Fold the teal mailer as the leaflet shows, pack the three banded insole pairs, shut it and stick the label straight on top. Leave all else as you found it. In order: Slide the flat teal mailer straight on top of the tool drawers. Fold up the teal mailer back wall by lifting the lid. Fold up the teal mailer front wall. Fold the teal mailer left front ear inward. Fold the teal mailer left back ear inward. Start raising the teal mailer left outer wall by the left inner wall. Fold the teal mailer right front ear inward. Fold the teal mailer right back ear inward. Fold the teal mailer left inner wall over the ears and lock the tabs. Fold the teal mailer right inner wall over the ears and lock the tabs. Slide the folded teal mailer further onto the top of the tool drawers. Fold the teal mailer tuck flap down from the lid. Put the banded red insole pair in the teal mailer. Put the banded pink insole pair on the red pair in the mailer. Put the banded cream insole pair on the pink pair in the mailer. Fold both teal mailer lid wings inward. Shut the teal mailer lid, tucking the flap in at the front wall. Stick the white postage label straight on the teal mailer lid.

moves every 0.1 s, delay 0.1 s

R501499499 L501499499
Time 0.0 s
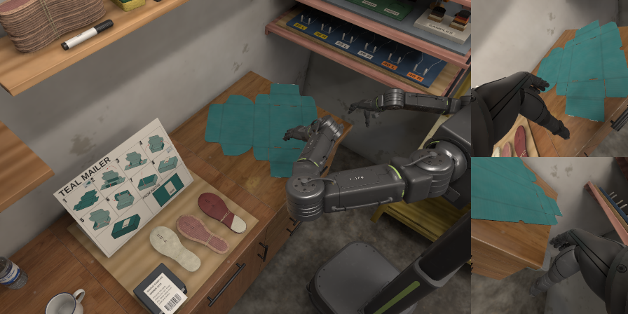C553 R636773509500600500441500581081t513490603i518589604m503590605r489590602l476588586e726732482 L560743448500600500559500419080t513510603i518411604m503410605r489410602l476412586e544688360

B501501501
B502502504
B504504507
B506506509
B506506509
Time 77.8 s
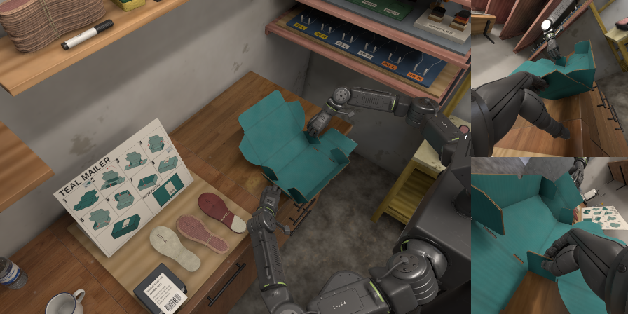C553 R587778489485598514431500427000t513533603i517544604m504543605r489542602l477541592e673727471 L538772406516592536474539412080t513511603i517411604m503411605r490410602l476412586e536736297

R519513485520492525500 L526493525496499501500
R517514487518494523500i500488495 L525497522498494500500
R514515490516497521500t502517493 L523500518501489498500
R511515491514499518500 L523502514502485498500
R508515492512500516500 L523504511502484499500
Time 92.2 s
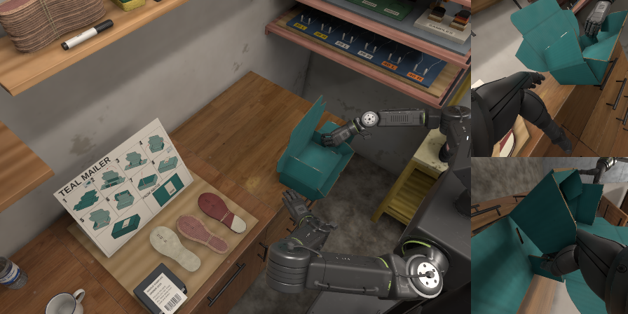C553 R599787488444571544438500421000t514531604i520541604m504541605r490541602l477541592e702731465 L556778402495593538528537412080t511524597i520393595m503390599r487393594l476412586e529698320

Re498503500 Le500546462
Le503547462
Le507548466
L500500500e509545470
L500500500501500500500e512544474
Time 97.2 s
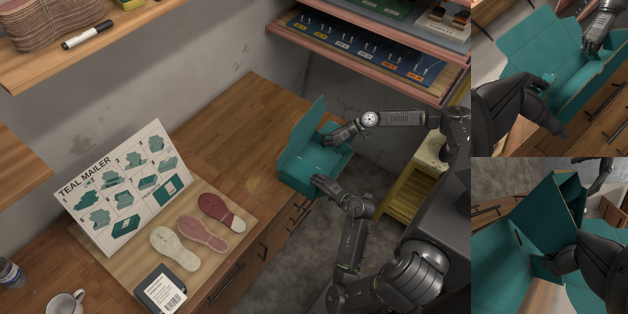C553 R599787488444571544438500421000t514532604i516542605m504542605r490541602l477541592e702731465 L585778425480588543550547427080t512511603i518410604m504409605r489410602l476412586e585783323

R502504502 L499503502499502500500t500487502i500514502m500511501r500509500l500506503e493498501
R503504504 L497502504500502501500t500485501i500518502m500513501r500512500l501508504
R503505506t505520491i501492496 L496502504501502502500t500488500i500517501m500513500r500512500
R503505506 L495503504502502502500t500490500i500516501m500512500r500512500l500506503
Rm500495497l501499499 L496503503502502502500t500503500i500516501m500512500r500512500l500509502
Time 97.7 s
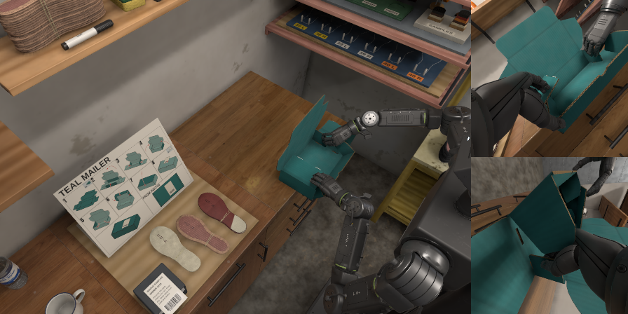C553 R600787489444570544438500421000t513532604i517542604m504542605r490541602l477541592e702731465 L584778426479587545548550427064t513496605i517419604m503419605r489424602l477420590e583783324

L496502503502502501500i500516501m500512500r500512500l500510502
L496502502502502501500m500512500r500505500l500511500
L495502502502502502500i500513500m500512500r500504500l500504500
L494503502502503502500m500511500l500504500
L492503502502503502500t499490501i500503500m500501500r500497500l500497500
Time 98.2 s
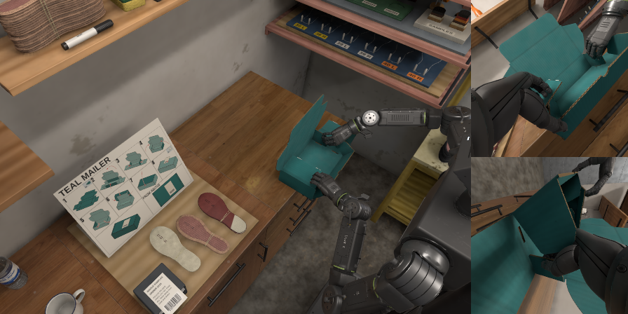C553 R600787490444570544438500421000t513532604i517542604m504542605r490542602l476541591e703731465 L582777428478583550544555429059t514502604i517430606m503430606r489436602l477433592e581783322

L491503502502503502500t500480501i500505500m500502499
L492502502503503502500t500477499i500506499
L492500502503503502500t500491500i500504500
L492500502504503502500t500497499i500509499m500506500r500504500l500504500
L492499502504503502500t500499499i500511499m500508500r500509500l500510500
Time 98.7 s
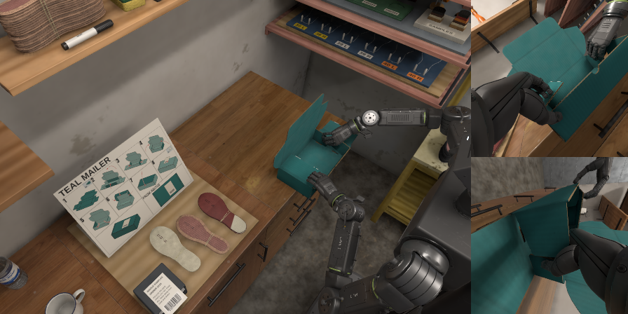C553 R600787490444571544438500421000t513532603i517542604m504542604r490542602l477540591e703731465 L579777429477581555539559429040t513485605i517432605m503433605r489433602l477431592e578782320

L493499502504503502500t500497499i500511499m500506500r500509500
L493499502503502502500t500495499i500506499m500504499r500506500l500506500
L493500502503502502500t499494499i500505499m500503499r500504500l500504500
L494500502503503502500m500503500r500503500l500503500
L495500501504503501500t500495499l500503500
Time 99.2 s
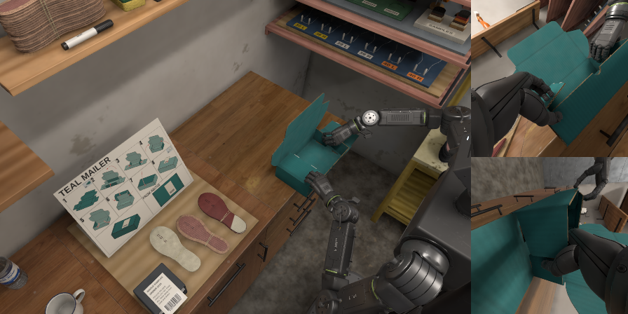C553 R600787490444571544438500421000t513532603i517543604m504542604r490541602l477540591e703731465 L576777431477577560535564432031t513484604i518439605m503440604r489444602l477442592e576781318

Lt500495500i500505500m500503500r500502500
Rt504519492i499491496m500495498
L499501499t500495500r500502500l500501500
Lt500497500
Lt499499500
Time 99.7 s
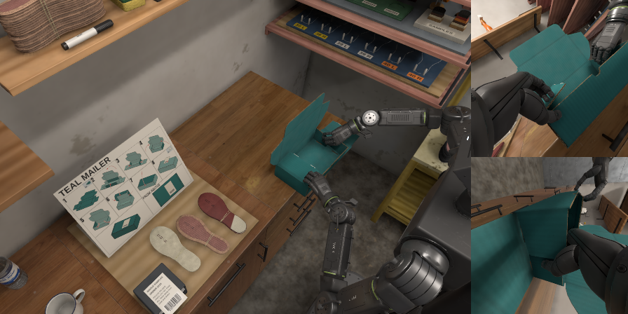C553 R600787490444571544438500421000t513532603i516543604m503542605r490541602l477540591e703731465 L575777431478575563533566433027t514481604i518441605m503442605r489447602l476445592e575780317

Lt499501500i500502500m500501500
R499506500t504516494i501492497m500497498r501497498 Lt499501500
R499509500t504514494i501493497 Lt499502500i500501500
R499512501t504513495m500498499r500498499
R498514501i499493497r500499499
R498513502t504512496i499494498l501500500 Lt500501500
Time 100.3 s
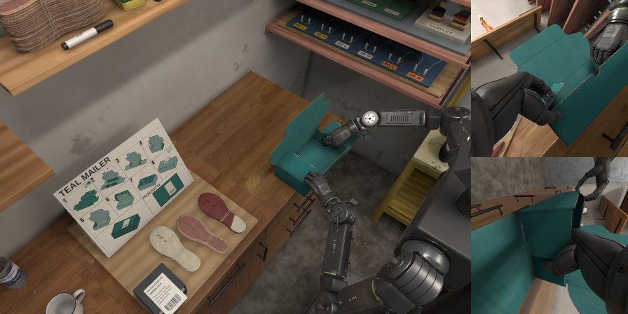C553 R600789490444571544438500421000t513532603i518543605m503542605r490541601l477540591e702732464 L575777431478575563533566433029t513483604i518441606m503442605r489447602l476445592e575780317

R497511503t503512496 Lt500499500i500497500m500496500r500493500l501492500
Rt503511496r500499500 Lt500499500m500495500
R498508502r500499500 Li500497499r500492500l500493500
Rt502510497 Lm500499500
hold
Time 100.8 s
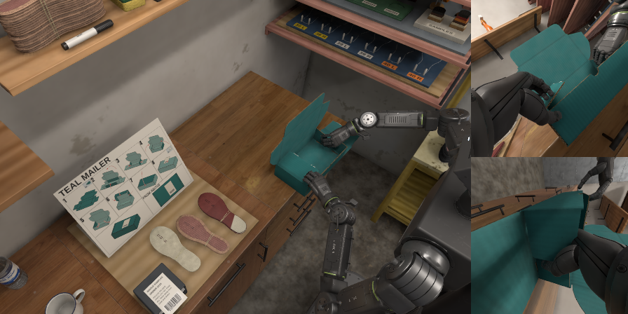C553 R600791490445571543438500422000t514533603i517544605m503543605r490542601l477541591e701733464 L575777430478575563533566433032t513483604i518438605m503437605r489439602l477437592e575780317

R500500501500500500500 Lm500501500
hold
Li499501501
hold
Li500502501
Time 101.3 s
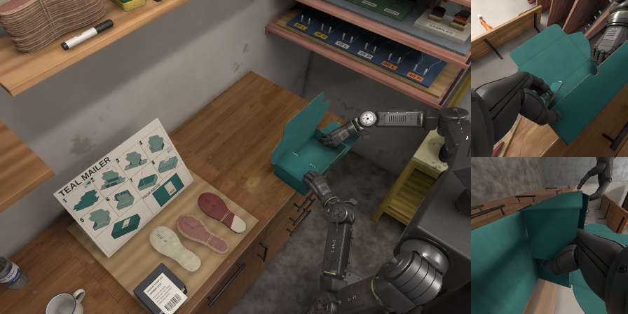C553 R600790491445572543438500421000t514532604i517544605m503543605r490542602l477541592e701733465 L575777431478575563533566433033t513483604i517437605m503438605r489438602l477436592e575780317

R499502499t500510496l501499499
R498506499501500502500 Li500503500
R498509499 L500500499
R498509499 Li500503499
hold
Rt501511496i500494497l500501501 Li501504499
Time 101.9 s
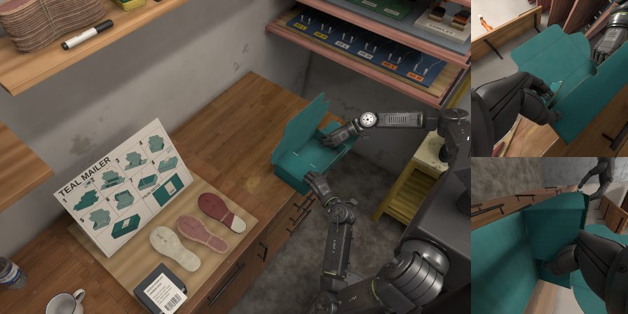C553 R599791490444571544438500422000t513533603i517544605m503543605r490542601l477541591e701734464 L575777430478575563533566433032t513483604i517437606m503438605r489438602l477436592e575780317

hold
hold
L500500500499501500500t500501500i500503500m500499500r500499500l500499500
L498498500495508498500t500507500i500496500m500494500r500494500l500494500
L494495499490515497500t500509500i500492500m500491500r500491500l501493500
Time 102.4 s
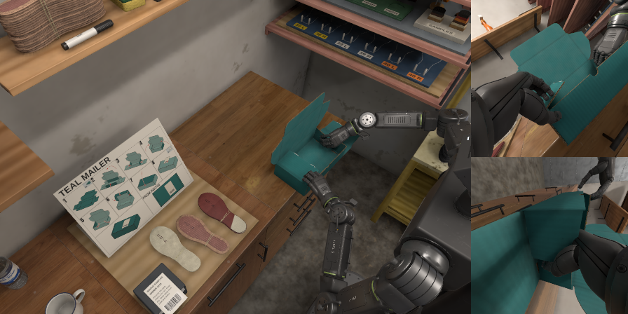C553 R599791490445571543438500422000t512533603i518545605m503543605r490542601l477542592e700734464 L575777430478575563533566433032t513483604i518438605m503438605r489438602l477436592e575780317

L490490498485522495500i500491500
L487487498481525495500i500493500l500496500
R500507500 L483486500480528496500i500496500
L480486503481529497500
L478488507483531498500
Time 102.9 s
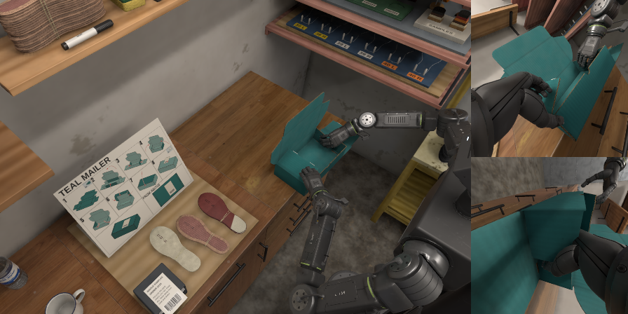C553 R599791490445571543438500422000t512533603i518545605m503543605r490542601l477542592e700734464 L572774430499587549513549414050t513491604i518428605m503429605r489429602l477427592e551764319

L478491510486532498500i500502500
R500507500501500502500 L481496513490533497500
L485501515493533496500
L492506516497532495500
L498511516499532494500
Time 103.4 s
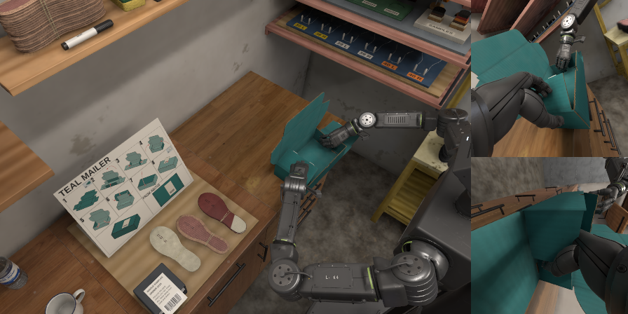C553 R599791490445571544438500422000t512533603i518545605m503543605r490542601l477542592e700734464 L564772433519595526471531409050t513492604i518429605m503429605r489429602l477427592e536740328

L501515515501530494500
L503517514503526494500
R501506501 L503513510503517496500
Lm500498501
L502503502500503500500m500498501
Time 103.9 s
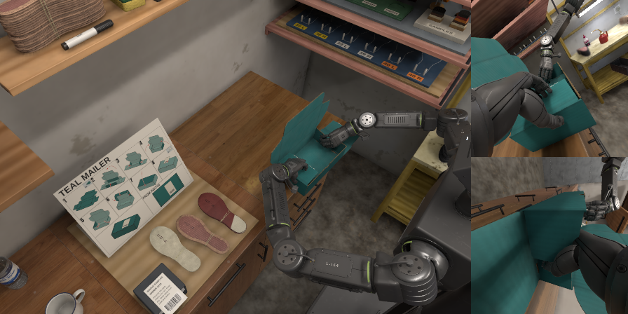C553 R599791490445572543438500422000t512533603i518545605m503543605r490542601l477542592e700734464 L564777439536592516440536428049t513492604i518429605m503430605r489429602l477427592e542744344

L501502500
hold
hold
hold
hold
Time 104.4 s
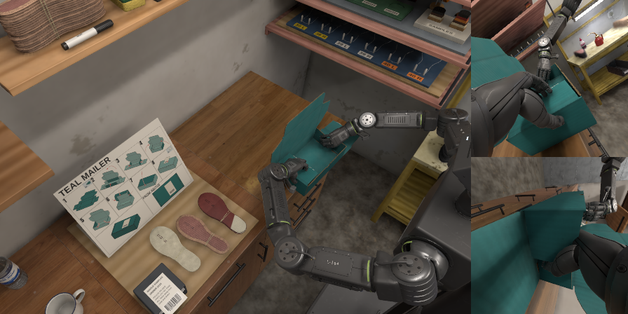C553 R599791491445571544438500422000t512533603i518545605m503543605r490542601l477542592e701734464 L564778439536592515438536430050t513492604i518429605m503429605r489429602l477427592e543744345

L500506500495501503500t500495500i500505500m500504500r500504500l500503500
L499512499490502506500i500510500m500510500r500510500l500509500
L499517499486502509500t500499500i500505500m500511500r500505500l500509500
L499519499484502510500t500501500i500505500m500499500r500499500l500502499
L500519500483501510500t500495500i500502500m500499500r500501500l500502499
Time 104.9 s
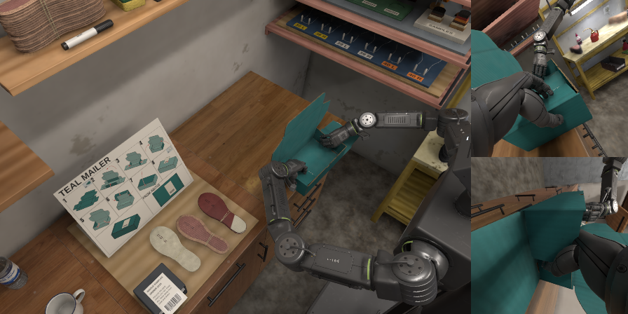C553 R599791491445571544438500422000t512533603i518545605m503543605r490542601l477542592e701734464 L564781439531595506435526428041t513489605i518437605m503434606r489435603l477435592e543742348

L500518501483501510500t500492499i500503499m500500499l500502500
L501516501484500510500t500491499i500503499m500503499r500501500l500503500
L500514501486500509500t500493499i500504499m500504499r500502499l500503500
L500509501491500506500i500504500m500503500l500503500
Lt500495499i499505500m500503500
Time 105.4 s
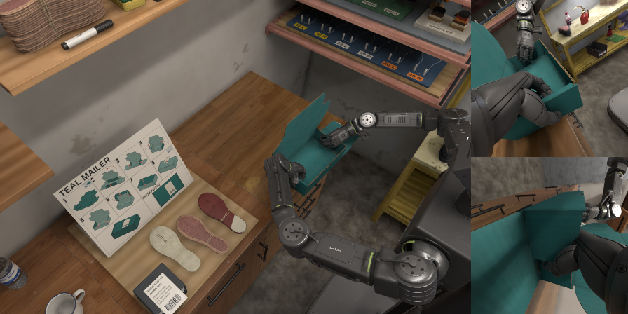C553 R599791491445571544438500422000t512533603i518545605m503543605r490542601l477542592e701734464 L564788438517597484433499426033t513483604i518439605m503435605r489435602l477438592e546738357

Lt500493499i499505500m500503500r500501500l500502500
Lt500491499i500505500m500503500l500502500
Lt500489498i500506499m500503500l500502500
L501500500t501488498i500507499m500504500r500501500l500503500
L500500499502501499500t501487497i500507498
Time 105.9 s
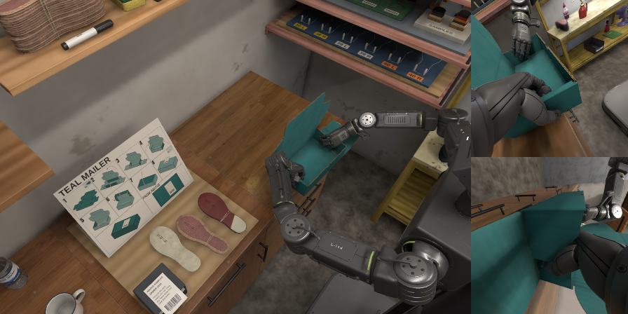C553 R599791491445571544438500422000t512533603i518545605m503543605r490542601l477542592e701734464 L563789438515597480433495426026t513480604i518443605m503440605r489436602l477442592e547737359

L499500497505502497500t501486496i500508498m500504499r500501500l500503500
L498499496507503494500t501484496i500508498m500504499r500502500
L498499496508504492500i499509498
L497499496509505491500t500484496i499511497m500504499r500502500l501502500
L497499496510506490500t500484495i499514496m500506498r500502500
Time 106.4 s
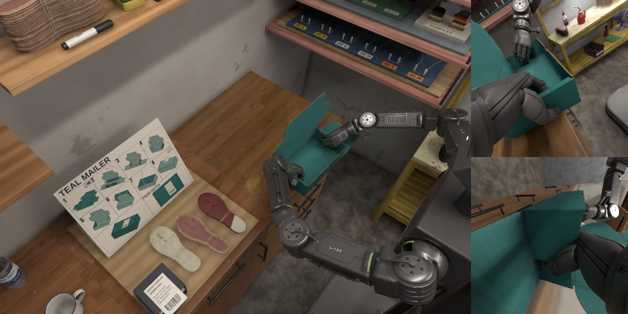C553 R599791491445571544438500422000t512533603i518545605m503543605r490542602l477542592e701734464 L563789437519597485430503428020t514476603i518444605m503442605r489439602l476444592e546739356

L497499496510505490500t500483495i500516495m501507498r500502500
L497499496509504491500i500517495m501508498r500502500l501502499
L497499497508502491500t499483494i499518494r500502500l500503499
L497499497508501492500t499482493i499519493m500508497r500502500l500502500
L498499498506500494500t499482493i499520493m500508497r500502500l500501500
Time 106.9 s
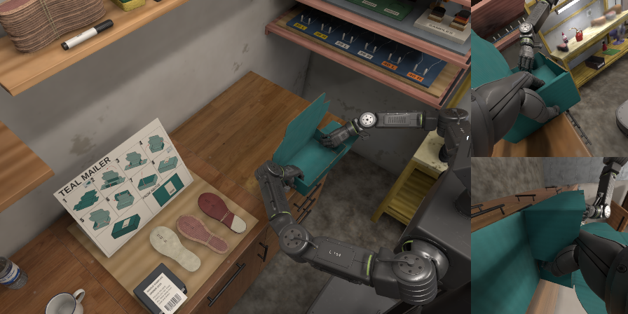C553 R600791491445571544438500422000t512533603i518544605m503543605r490542602l477542592e701734464 L562789436532595496428522435018t515473603i518443606m504443605r490441602l477445591e547744354

Lt499480492i500521493m500509497r500503500l501502500
hold
Lt499480492i499520493r500503500l500501500
Lt500478490i498518492m500505498r500503499l500501500
Lt499481492i499516493m500503499
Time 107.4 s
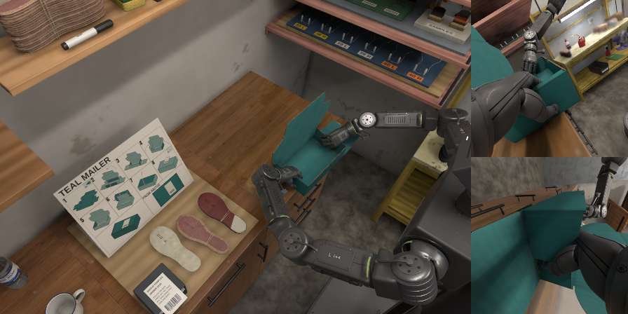C553 R599791491445571544438500422000t513533603i518545605m503543605r490542602l477542592e701734464 L562789436537593501429529436008t514470602i518450605m503450603r490445602l477447592e547745352

Lt499483494i500514495m500502500l500501500
hold
R498506498 L499499498t499482493i498513495l500502500
R495506494 L496499494t500479490i499515493m500502499
R490506488 L492500488t501476489i499517492m500503499r500501500e493498489
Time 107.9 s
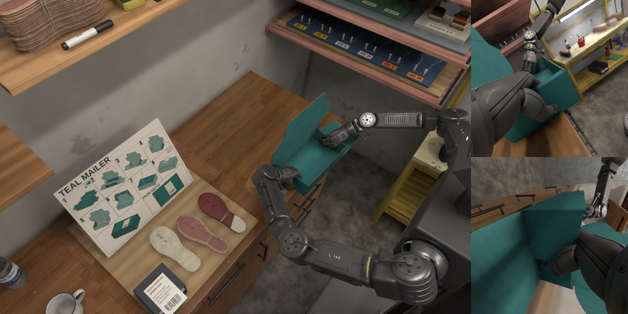C553 R599791490445571544438500422000t513533603i518545605m503543605r490542601l477542592e701734464 L562789436537593501429529436006t513469603i517451605m503451604r490447601l477448592e547745352

R484506481501499502500 L486500480500499499500t501477488m500504498l501502499
R478506474 L481499473t501475488i499519491m500506498
R473506468501498501500 L476499466501498499500t501476489r500501500e483495468
R470506463 L472499462501497499500t501477489e483494464
R468505462501498502500 L471499459t500479490i501518492m501505498l500499501e484494462
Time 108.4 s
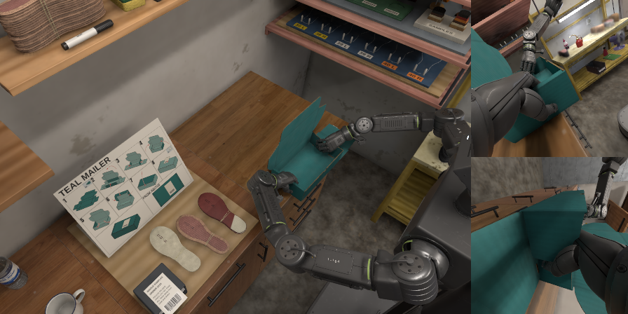C553 R593791483445571543438500421000t513533603i518545605m503543605r490541601l477542592e697735465 L556789428537593500429528436003t513468603i516451605m503452604r490448601l477450591e543745345

R469505462501498502500 L472499460t500482492i501516494m501504498e486492465
R473505466501497502500 L475499464500498499500t499484493i501515494e488491470
R478505472 L479499471t499485494m500503499r500500501l500502500
R483505478 L484499478t499487495i500513495
R488505485 L489499484501499499500t499488495i501514494m500502499
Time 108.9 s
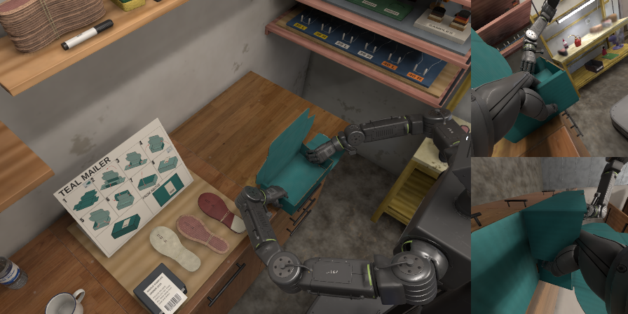C553 R580791469444571542440500420000t513533603i518545605m503543605r490541601l477542592e688736467 L545789413537593501431528434004t513468603i516451605m503452604r490449601l477449592e536741331

R494505491e493503500 Lt499488496i501513495r500501500
Lt498488496l500501500
Lt498486495r500501500
Lt498486495r500501500l500501500
hold
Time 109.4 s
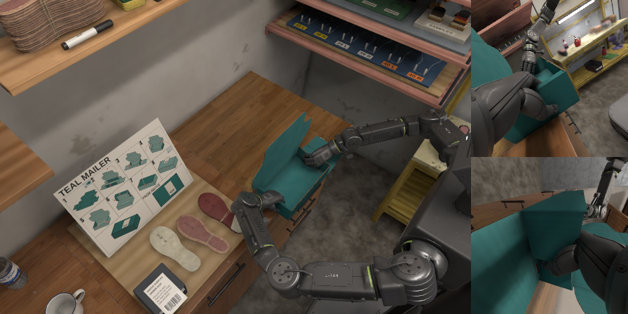C553 R577791465443571541441500419000t513533603i518545605m503543605r490541601l477542592e685737467 L543789409537593502431529434005t513469604i518452605m503452604r490450602l476450592e536741328

R500500499500500500500
hold
hold
R500500499
hold
R501499499500500500500
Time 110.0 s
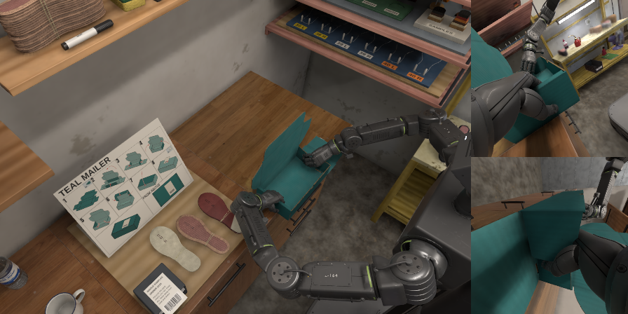C553 R577791465444572541441500419000t513533603i518545605m503543605r490541601l477542592e685737467 L542789409537593502431529433005t513470604i518452605m503452604r490450601l477450592e536741328

hold
L500499499
Lt498487495i499512495r500501500l501502500
Rt500508497i499494498r500499500 L501499499500499500500t498489496i499510496l501501500
Rt500504499i500498499m500499499r500499500 L502502499496497505500t499495499i500504499m500501500
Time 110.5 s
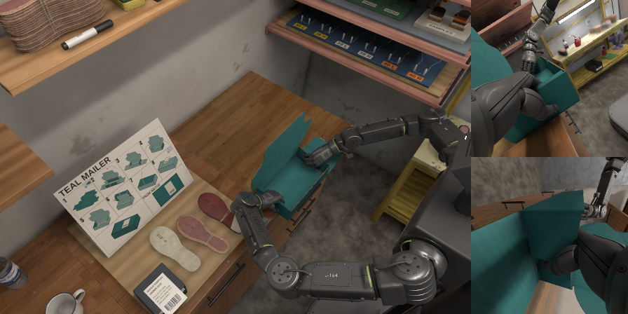C553 R577791465444572541441500419000t513533603i518545605m503543605r490542602l477542592e685737467 L542789409537593502431529433005t513470604i518452605m503452604r490451601l477451592e536741328

Rt500499500i500501500m500501500r500501500 L504506499489493510500t500501500i500499500m500499500r500499500l499499500
Rt500499500m500501500l500501500 L504510500485493514500i500499500r500498500l499498500
Rt500498500i500502500m500502500r500502500l500503500 L504512500484496514500m500499500r500499500
R502490498501499502500t500498500i500502500m500502500r500503500 L503511501489499511500
R504477497t500496500i500505500m500505500r500505500l500504500 L502511500
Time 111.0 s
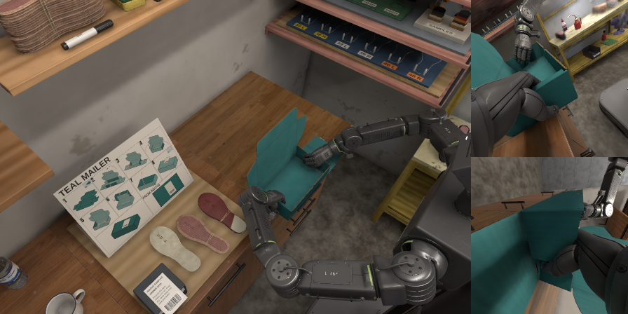C553 R577791465444572541441500419003t513531603i518547605m502545605r490543602l477543592e685737467 L543791409522597488433507426008t513472604i518450605m503451604r490450601l476449592e534738328

R508459495499502500500t500489501i500510500m500511500r500511500l500514500 L501511499
R513448494495505496500t500491501m500511500l500512500 L501510498
R518453495488510490500m501508500r500509500l500508500 Lm500501500
R521466498482514485500t500499500r500506500l500505500 L501509497498500498500t500498500
R523479501477516482500
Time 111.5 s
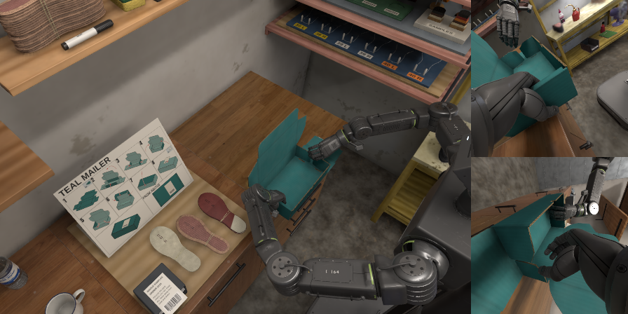C553 R583774463450577539435497424024t513521604i518557605m503557605r490556602l477556592e690730469 L543793409517598487433502426009t513472604i518450605m503451604r490450601l476449592e534737329

R524485502476517481500 Lt500497499
R523488502477516482500
R520490501480515483500
R514493501486511488500
Lt500497499
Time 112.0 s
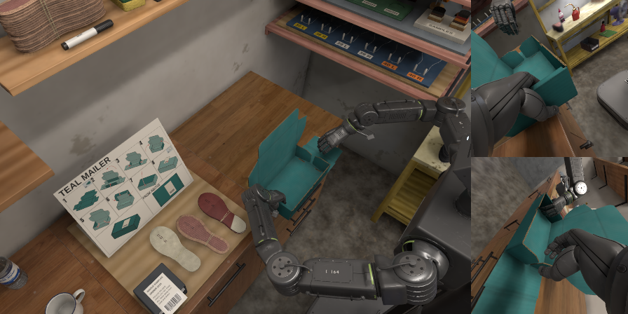C553 R594769463480596518418493443024t513521604i518557605m503558605r490558602l477559592e694725469 L543793410517598487433502426008t513472604i518451605m503451604r490450601l475449592e534737329

hold
hold
R499500499 Lt500496499
hold
hold
R498501499
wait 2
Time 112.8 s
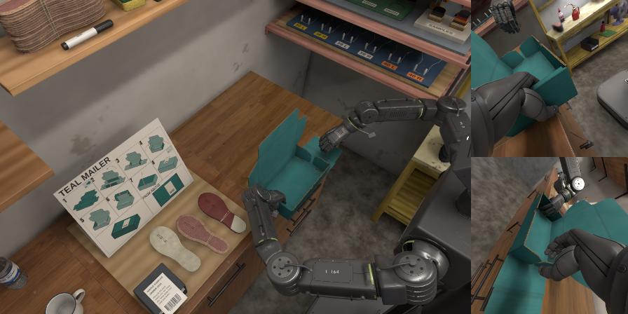C553 R595768463483597515416494446024t513521604i518557605m503558605r490558602l477559592e694724469 L543793410516598487433502426008t513472604i518451605m503451604r490450601l475449592e534737329

hold
Rt503490500i499504500m500504500r500505501l501506500
R499499499t504486501i499506501m500505501r501506501 Lt499496499
Ri499506500m500506501r501506501l501506500
Rt503489500i500506500m500506501r500506501l501506499 Lt499495499
R499500499t502490500i501506500m501506501r499506501l500505499
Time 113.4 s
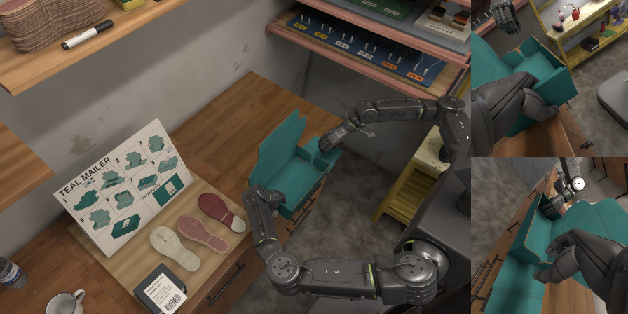C553 R594768463483597515416494446043t517508605i517563606m503563606r490565603l478566592e693724469 L543793409516598487433502426008t513472604i518451605m503451604r490450601l475449592e534737329

Rt502491500i501506500m501506501r499506500l499505499 Lt500495499
Rt501493500i501506500m500506501r499506500l498505499
Rt500492499i501506500m500506501r499506500l498505499
Rt499492499i501506500m500506501r499506500l499505499
Rt499491498i501506499m500506500r500506500l499505499
